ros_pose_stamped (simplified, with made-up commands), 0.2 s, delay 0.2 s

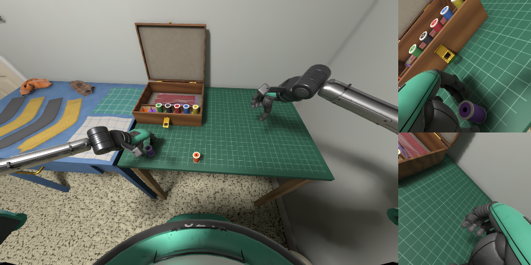R 504 -239 174, 1 0 -100, 99 14 1, 60, tips 15 9 124, 21 84 125, 4 85 126, -13 85 122, -28 87 110. L 410 223 42, 0 1 -100, -92 38 1, 46, tips 15 -16 125, 23 -77 125, 7 -77 125, -10 -40 66, -21 -39 60. Base. Head 0 48. Camera 109 0 546, 61 0 -79, 0 -100 0
right_pose: {position: {x: 0.5038, y: -0.2391, z: 0.1736}, orientation: {x: 0.657, y: 0.754, z: 0.004, w: 0.003}}
right_gripper: {position: 0.0604}
right_thumb: {thumb_x: 0.0150, thumb_y: 0.0091, thumb_z: 0.1243}
right_index: {index_x: 0.0206, index_y: 0.0843, index_z: 0.1253}
right_middle: {middle_x: 0.0043, middle_y: 0.0846, middle_z: 0.1256}
right_ring: {ring_x: -0.0125, ring_y: 0.0846, ring_z: 0.1218}
right_little: {little_x: -0.0278, little_y: 0.0873, little_z: 0.1096}
left_pose: {position: {x: 0.4098, y: 0.2230, z: 0.0418}, orientation: {x: -0.556, y: 0.831, z: 0.006, w: 0.002}}
left_gripper: {position: 0.0460}
left_thumb: {thumb_x: 0.0146, thumb_y: -0.0162, thumb_z: 0.1246}
left_index: {index_x: 0.0234, index_y: -0.0773, index_z: 0.1255}
left_middle: {middle_x: 0.0066, middle_y: -0.0770, middle_z: 0.1253}
left_ring: {ring_x: -0.0097, ring_y: -0.0404, ring_z: 0.0662}
left_little: {little_x: -0.0211, little_y: -0.0387, little_z: 0.0599}
base: {forward: 0.0000, left: 0.0000, turn_left: 0.000}
head: {pan: 0.000, tilt: 0.839}

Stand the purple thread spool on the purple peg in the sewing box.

right_pose: {position: {x: 0.5039, y: -0.2391, z: 0.1735}, orientation: {x: 0.657, y: 0.754, z: 0.004, w: 0.003}}
right_gripper: {position: 0.0601}
right_index: {index_x: 0.0206, index_y: 0.0845, index_z: 0.1253}
right_middle: {middle_x: 0.0043, middle_y: 0.0848, middle_z: 0.1257}
right_ring: {ring_x: -0.0125, ring_y: 0.0848, ring_z: 0.1218}
left_pose: {position: {x: 0.4100, y: 0.2232, z: 0.0420}, orientation: {x: -0.556, y: 0.831, z: 0.006, w: 0.002}}
left_gripper: {position: 0.0294}
left_thumb: {thumb_x: 0.0147, thumb_y: -0.0260, thumb_z: 0.1246}
left_index: {index_x: 0.0234, index_y: -0.0686, index_z: 0.1255}
left_middle: {middle_x: 0.0066, middle_y: -0.0684, middle_z: 0.1253}
left_ring: {ring_x: -0.0098, ring_y: -0.0404, ring_z: 0.0659}
left_little: {little_x: -0.0208, little_y: -0.0386, little_z: 0.0600}
